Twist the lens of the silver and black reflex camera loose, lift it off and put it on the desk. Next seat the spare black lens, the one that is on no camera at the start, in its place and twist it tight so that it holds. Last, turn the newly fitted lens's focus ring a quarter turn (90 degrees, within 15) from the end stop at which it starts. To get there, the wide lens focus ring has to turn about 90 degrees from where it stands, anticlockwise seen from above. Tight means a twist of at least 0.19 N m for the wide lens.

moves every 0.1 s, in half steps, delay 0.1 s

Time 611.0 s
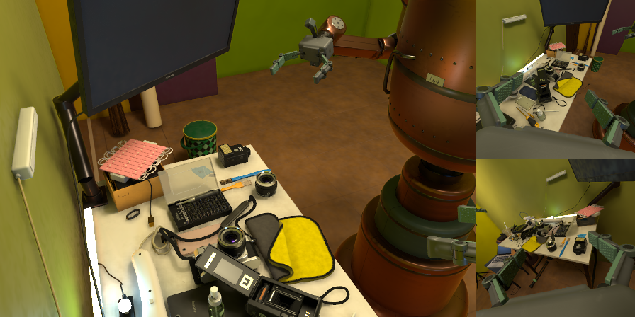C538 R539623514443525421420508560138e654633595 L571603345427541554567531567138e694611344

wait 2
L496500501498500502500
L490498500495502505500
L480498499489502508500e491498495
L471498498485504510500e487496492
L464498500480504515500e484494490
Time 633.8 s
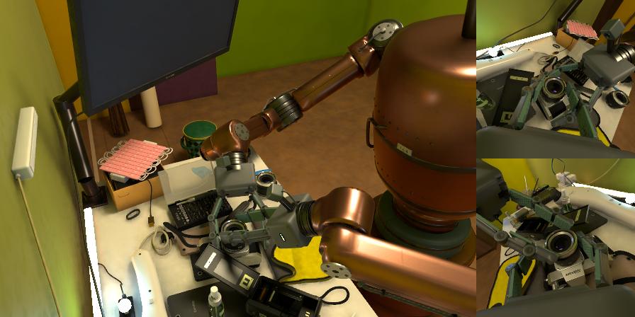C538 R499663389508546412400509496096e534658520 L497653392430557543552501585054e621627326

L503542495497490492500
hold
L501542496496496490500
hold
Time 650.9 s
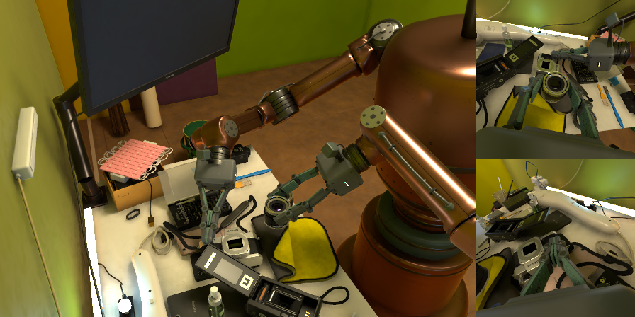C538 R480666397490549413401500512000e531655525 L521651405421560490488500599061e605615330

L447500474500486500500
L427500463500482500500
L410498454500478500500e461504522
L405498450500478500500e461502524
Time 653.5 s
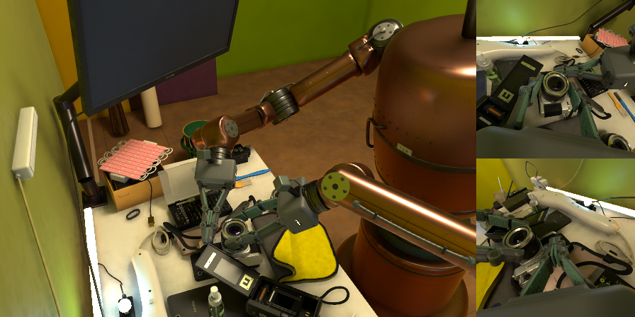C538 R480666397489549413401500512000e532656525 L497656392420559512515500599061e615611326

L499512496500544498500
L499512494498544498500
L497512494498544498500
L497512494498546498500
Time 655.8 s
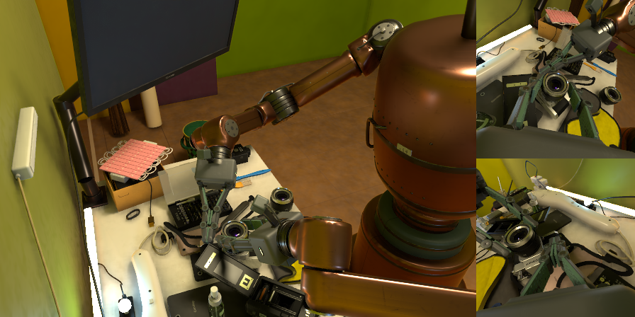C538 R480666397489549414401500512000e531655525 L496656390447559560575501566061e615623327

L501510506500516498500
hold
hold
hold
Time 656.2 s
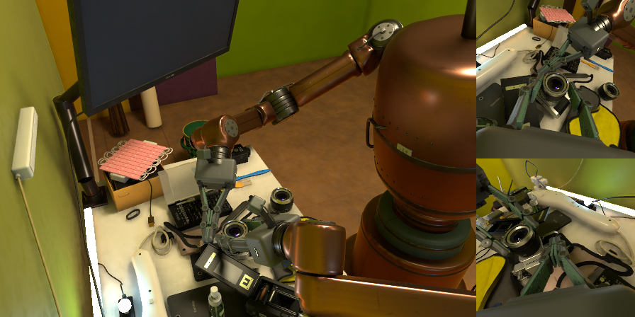C538 R480666397489549414401500512000e531655525 L496656390451560564580501560060e613624328

L503510506500506498500
L501510506500508498500
L501510504500514498500
L501510504500518498500
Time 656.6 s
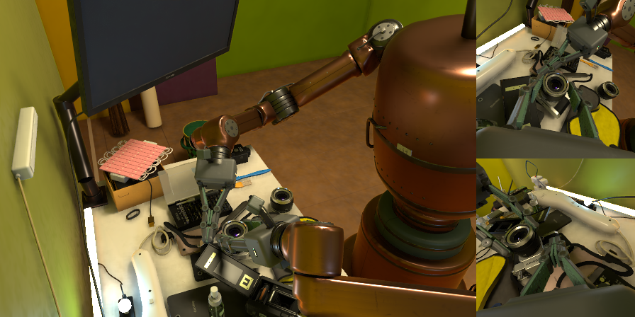C538 R480666397490549414401500512000e531655525 L496656390453560564581501559060e612624329

L501510504500518500500
L501510504500514498500
hold
hold
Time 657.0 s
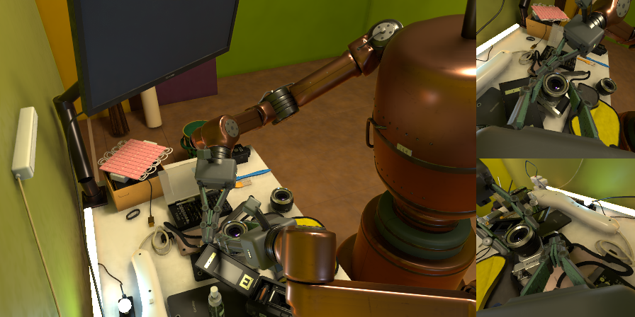C538 R480666397489549414401500512000e531655525 L496656390457560568585501553059e610625330

hold
L503510508502502498500
L503510508502496498500
L503510508500486498500
L503510506500474498500
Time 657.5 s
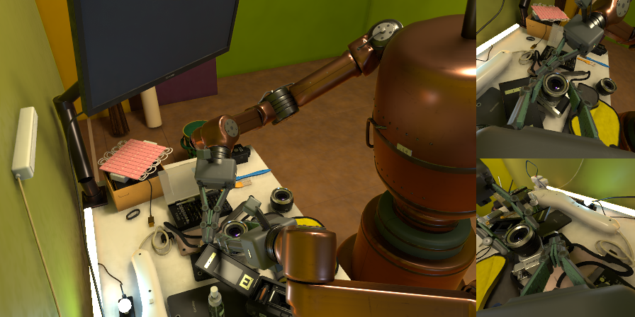C538 R480666397490549414401500512000e531655525 L496656390456560567584501554059e610625330

L503510504500466498500
L503510504500460498500
L503510504500458498500
L503510504500456498500
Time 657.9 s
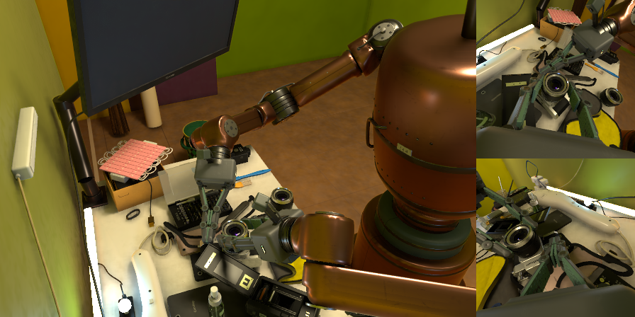C538 R480666397490549414401500512000e531655525 L497656390443560556571501570059e616622327

L503510506500458498500
L505510505502458498500
L505510505502458498500
L505510505502458498500
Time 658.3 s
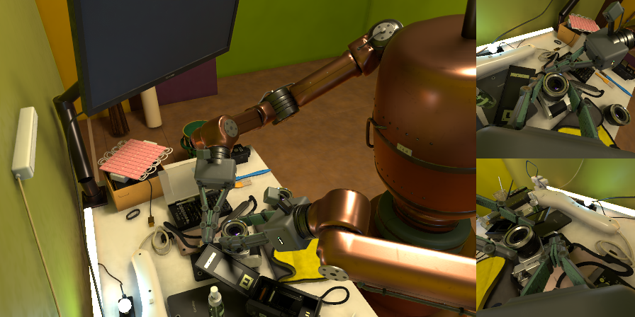C538 R480666397490549413401500512000e531655525 L497656391432560542553501585059e619613324

L505510505502458498500
L503510506501458496500e475486508
L503510506501456496500e467502511
L501510504501456496500e460512514
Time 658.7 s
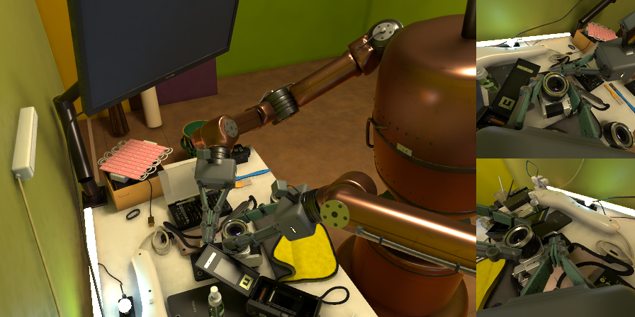C538 R480666397490549413401500511000e531655525 L497656392422559521526501596059e617606325

L501510504502454498500e452522520
L501510504502456498500
L500510502502456498500
L498508502502456498500
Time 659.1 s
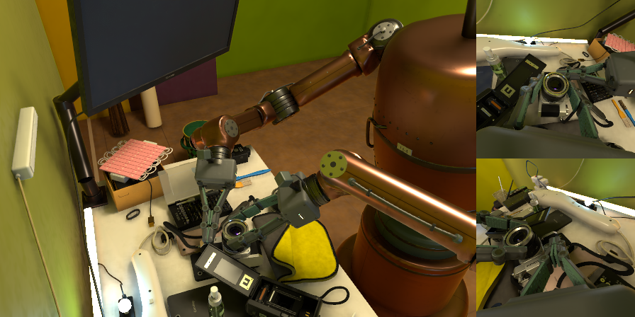C538 R480666397490549414401500512000e532655525 L497656392419559499499501600059e610609328

L498508502502456498500
L498508502502456498500
L498508502502456498500
L498508502502456498500
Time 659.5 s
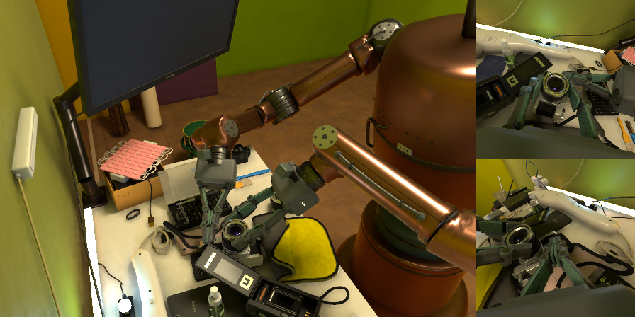C538 R480666397490549414401500512000e532655525 L497656392423559478473501596059e599614334

L499508504502458498500
L501508504504462497500e441510548
L500508502504472497500e455498537
L500508502504482499500e471488523
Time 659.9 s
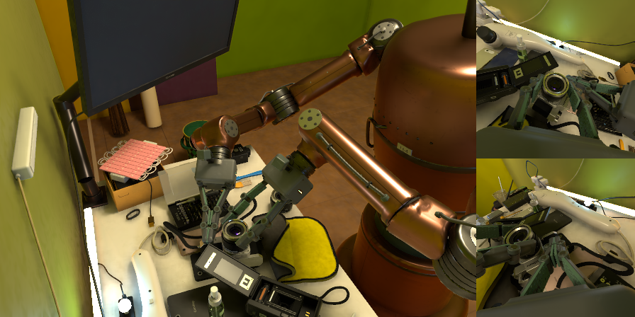C538 R480666397490549414401500512000e532655525 L497656393430559459450501587059e587617342

L500508502502490500500
hold
hold
hold
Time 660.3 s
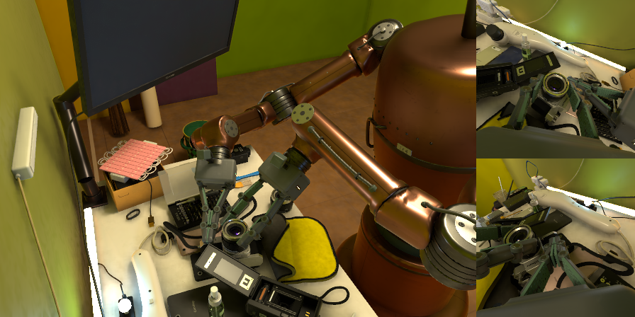C538 R480666397490549413401500512000e531655525 L497656393433559455445501583059e583615346

L498500498500500500500
hold
hold
hold
L500500500
L500502500500500500512
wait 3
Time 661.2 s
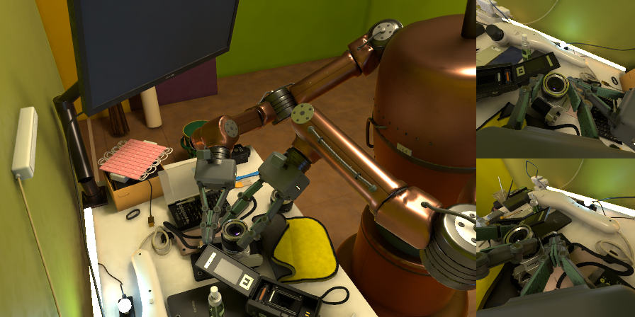C538 R480666397490549413401500512000e531655525 L497655393433559455445501583063e583615346

hold
hold
R500524500 L500500500
R500518500 L502492502502500498500
R500508502 L507476507e497468496
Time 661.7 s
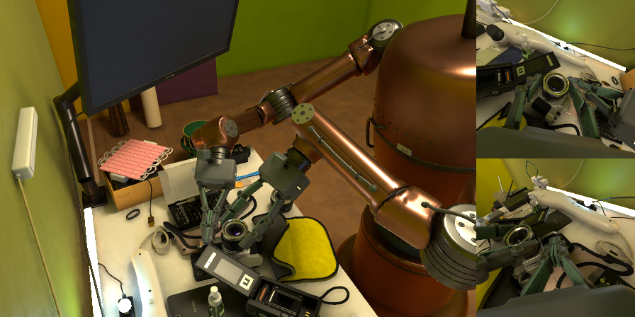C538 R480666397490549413401500512000e531655525 L497655393433559455445501583071e583615346

R501494506 L516450510502502500500e499442494
R499478518 L528426512502506500519e506432489
R498468541 L546408511502516500500e530434471
R499464559 L560404509500526500500
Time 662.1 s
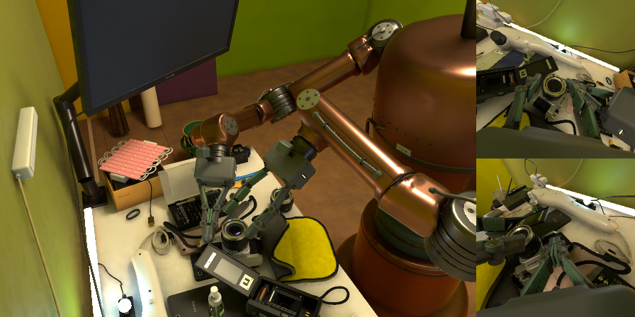C538 R480664398490551415401500512000e531654526 L500647395432560457447500585074e583608345

R500472565 L568410505500532500500
R499478557500500500528 L565424504500532500500
R498484541 L551444502500526498500
R500492526 L535464501500518500500
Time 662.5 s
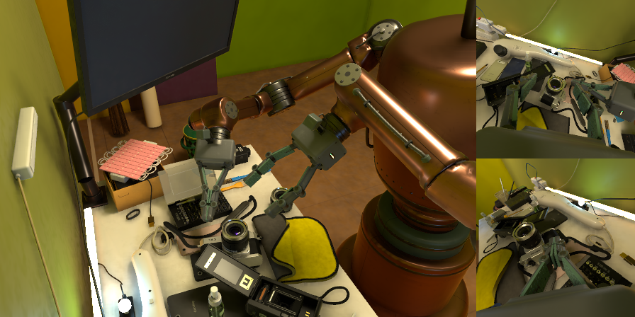C538 R479659409489551415401500512000e530653535 L511631396426560470463500593090e593598336

L516484501500510500500
hold
R500498500
hold
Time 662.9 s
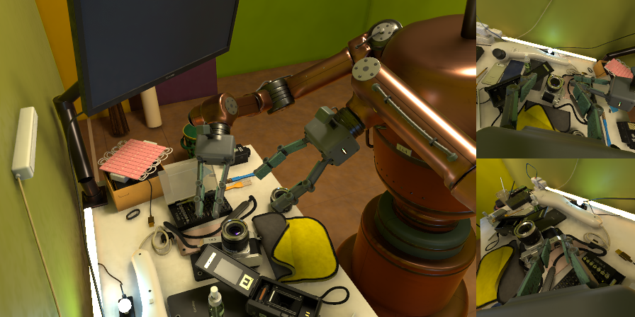C538 R479658411489551415401500512028e530653537 L515628396424560475469500595090e599595333

hold
hold
hold
hold
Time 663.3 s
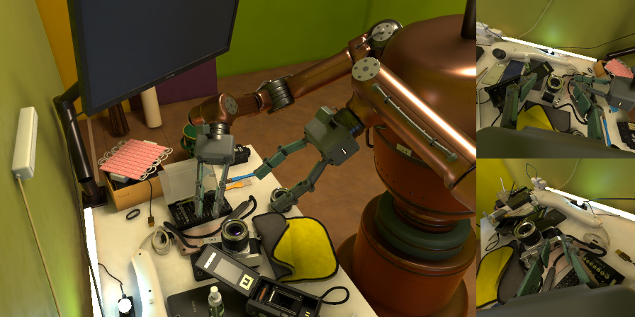C538 R479658411490551415401500512028e530653537 L515628396424560475469500595090e599595333

hold
L502498500
hold
hold
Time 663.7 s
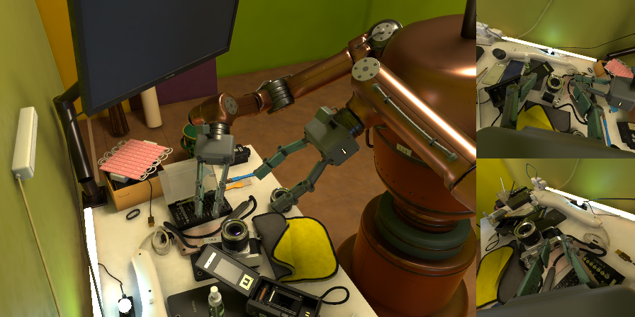C538 R479658411490551415401500512028e530653537 L515628396424560475469500595090e599595333

L500498500
hold
hold
hold
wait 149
done
